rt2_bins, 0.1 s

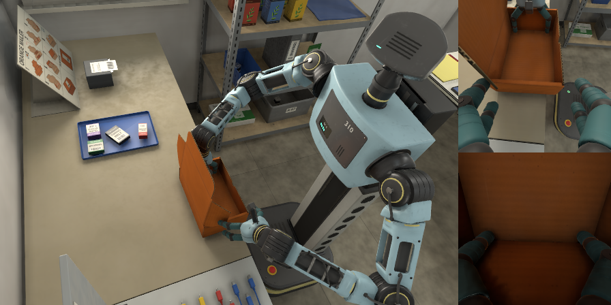R 461 -193 763, 0 -3 -100, 99 16 0, 105, tips 20 -59 129, 19 62 128, -19 53 131, -19 -54 131. L 401 96 883, 11 -69 -71, -99 -16 0, 109, tips 19 60 131, 19 -65 130, -19 -60 131, -19 61 131. Base. Camera 677 474 1794, -28 -56 -78, -95 29 13

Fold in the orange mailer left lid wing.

0 128 128 128 128 128 128 51 128 128 128 128 128 128 128 128 128 128 128 128 134 114 127 128 129 139 24 128 128 128 128 130 128 128 128 128 128 128 128 128 128 128
